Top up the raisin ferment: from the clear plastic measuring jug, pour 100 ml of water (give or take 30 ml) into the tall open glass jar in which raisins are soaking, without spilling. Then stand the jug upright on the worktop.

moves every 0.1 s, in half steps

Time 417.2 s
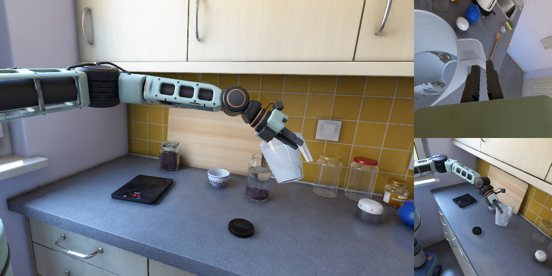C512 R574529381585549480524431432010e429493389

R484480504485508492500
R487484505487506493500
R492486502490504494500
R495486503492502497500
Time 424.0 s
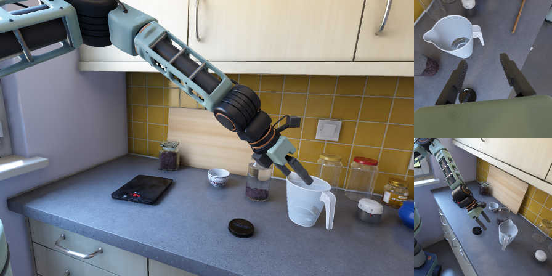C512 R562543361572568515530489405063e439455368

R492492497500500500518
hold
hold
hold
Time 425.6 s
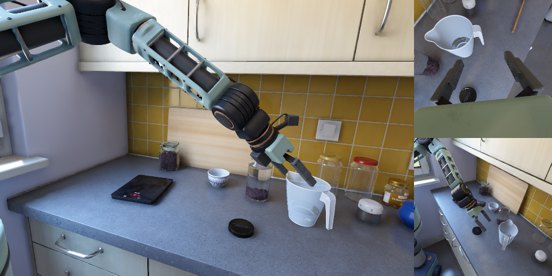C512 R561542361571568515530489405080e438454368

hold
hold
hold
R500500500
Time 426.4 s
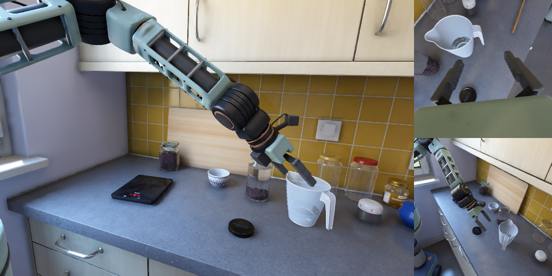C512 R561542361571568515530489405080e438454368

hold
R501500497
R501500497
hold
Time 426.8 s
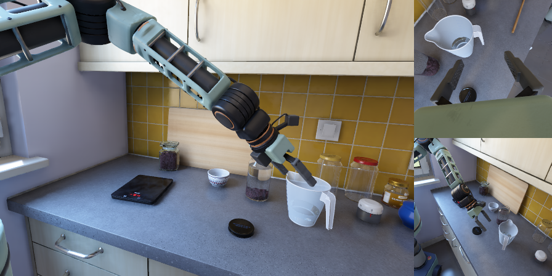C512 R561542361571568515530489405080e438454368

hold
hold
hold
hold
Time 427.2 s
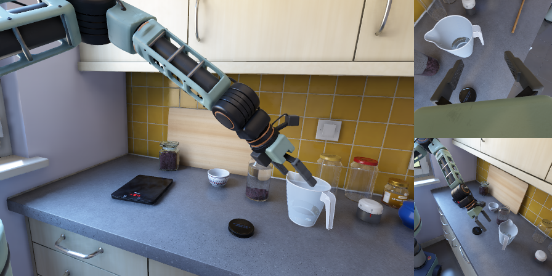C512 R561542361571568515530489405080e438454368

hold
hold
hold
hold
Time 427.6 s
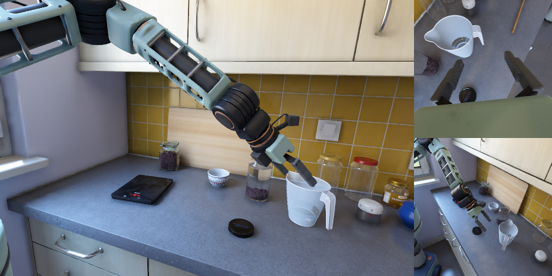C512 R561542361571568515530489405080e438454368

hold
hold
hold
hold
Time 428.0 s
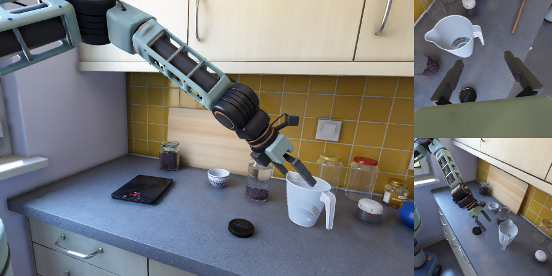C512 R561542361571568515530489405080e438454368

hold
hold
hold
hold
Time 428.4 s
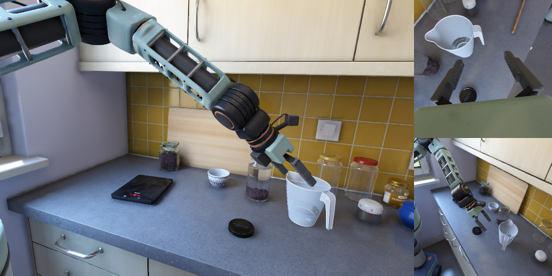C512 R561542361571568515531489405080e438454368

hold
hold
hold
hold
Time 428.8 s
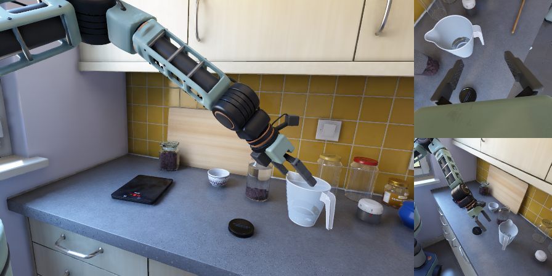C512 R561542361571568515530489405080e438454368

hold
hold
hold
hold
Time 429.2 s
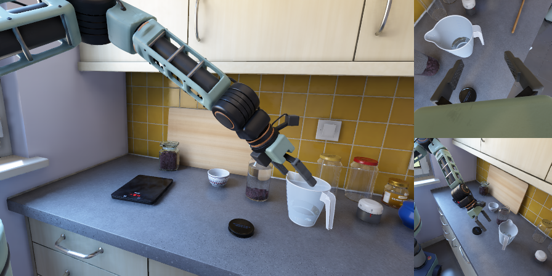C512 R561542361571568515530489405080e438454368

hold
hold
hold
hold
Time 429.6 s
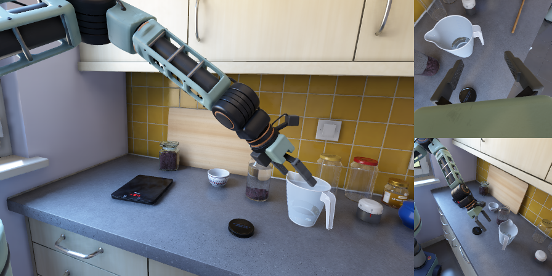C512 R561542361571568515530489405080e438454368

hold
hold
hold
hold
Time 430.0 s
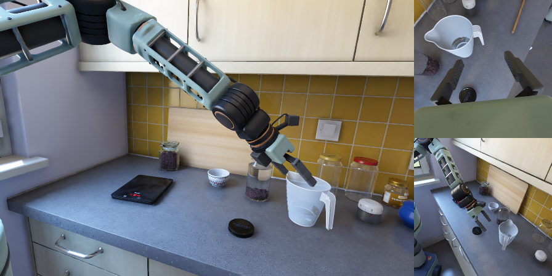C512 R561542361571568515530489405080e438454368

hold
R510510502498500501460
R522522502498498501460
R536538504496498500460
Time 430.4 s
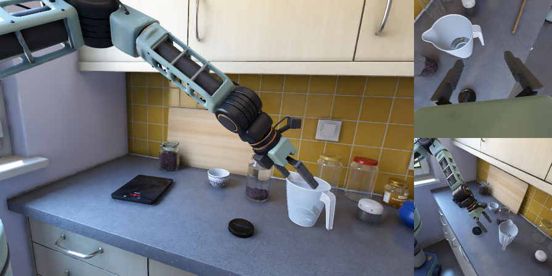C512 R564545362571569515531488406074e440455368

R541546505496496500500
R545548503496496500460
R544546506496496500483
R535538506
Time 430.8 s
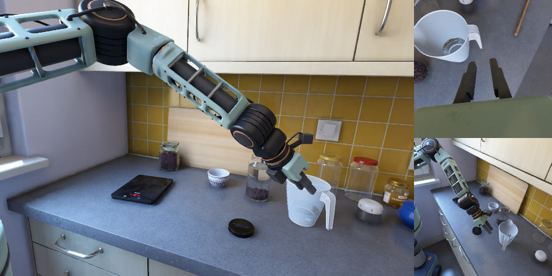C512 R571553362571569514533486407024e448464368

R524528508496498502500
R513514502498498501500
hold
hold
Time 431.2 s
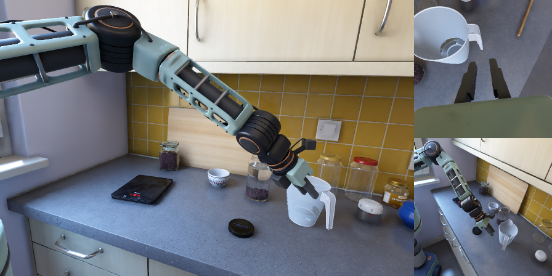C512 R574557363570570514534485407022e451468367

hold
R512508501
R525520505
R541536513
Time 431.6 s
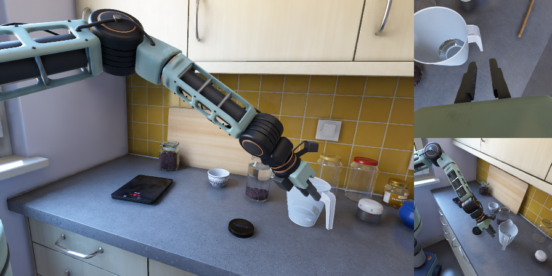C512 R577559364570570514534484407022e452470367

R551544519
R553546519
R551544516
R544538511
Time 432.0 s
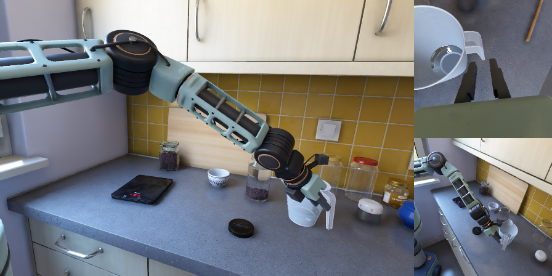C512 R587568367570570514534485407022e460480364

R534532509
R527524508
R519518506
R513508502
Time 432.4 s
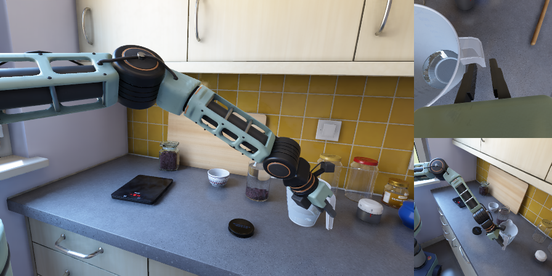C512 R592572368570570514534485407022e464488362

hold
hold
R500498500500500500478
hold
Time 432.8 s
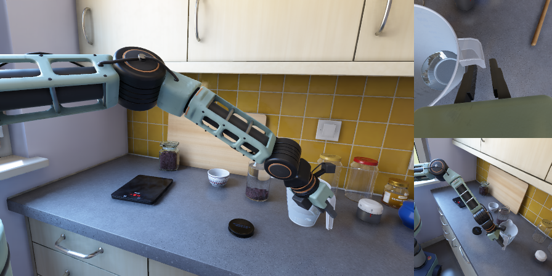C512 R592572368570570514534485407022e465489362

hold
hold
hold
hold
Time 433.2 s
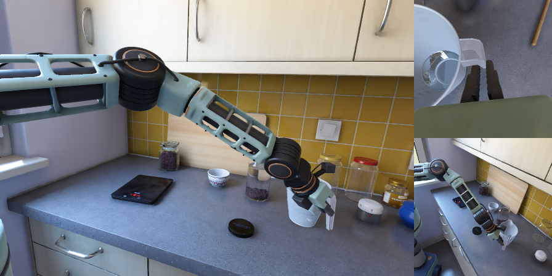C512 R592572368570570514534485407010e465489362

R499500498
hold
R499500498
hold
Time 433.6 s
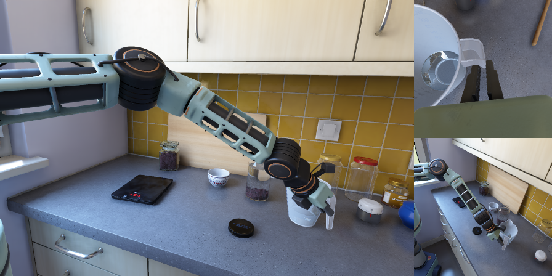C512 R592572369570570514534485407010e465489362

hold
hold
R501484497
R499464498
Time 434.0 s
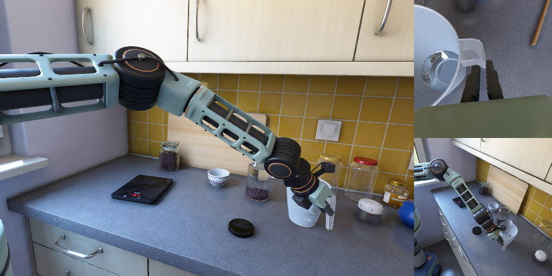C512 R592571368570570514534484407010e465489362

R500434500499498498500
R496414505499496498500
R495402507495490496500
R492400511494484492500
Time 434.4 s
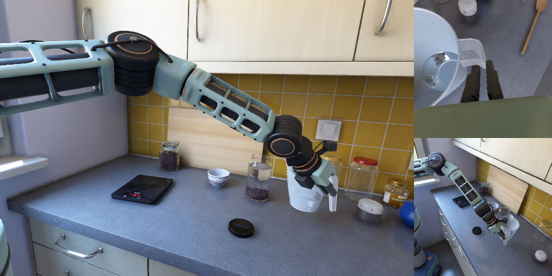C512 R591556369571569515538481409010e461481363

R490416512490480489500
R490436512490480489500
R493460508492484493500
R495474507495490496500
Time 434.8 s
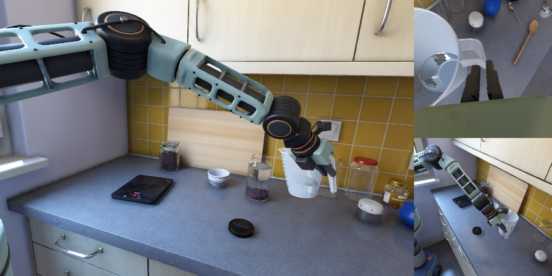C512 R590545371573566519547472416010e458472363

R497484504
R499492503502498499500
R500496500
hold
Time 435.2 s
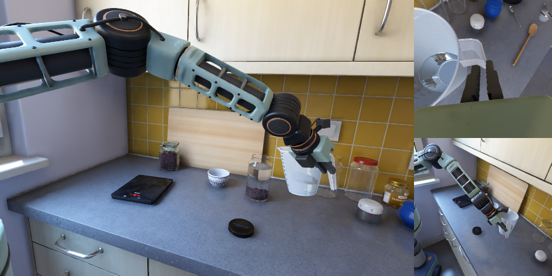C512 R590544371573566519548472417010e457471362

hold
R496492505496500497500
R492486511493500495500
R486476521484500491500
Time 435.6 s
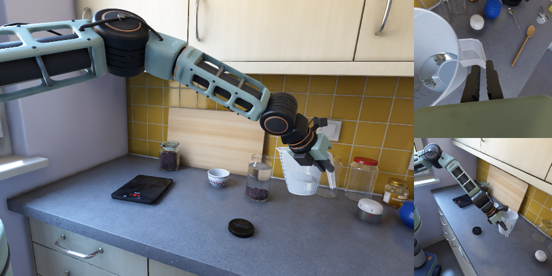C512 R589543373574565517547468418010e456471364

R482468525479500486500
R479464529474500484500
R478460532473500483500
R479458534471500484500
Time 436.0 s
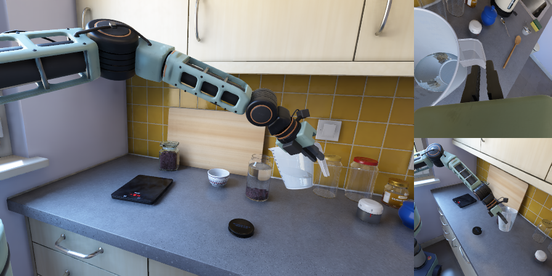C512 R585536378580559506543449426010e448473372

R479458534473500483500
R483460527473500483500
R484462525473500483500
R484466526475500484500
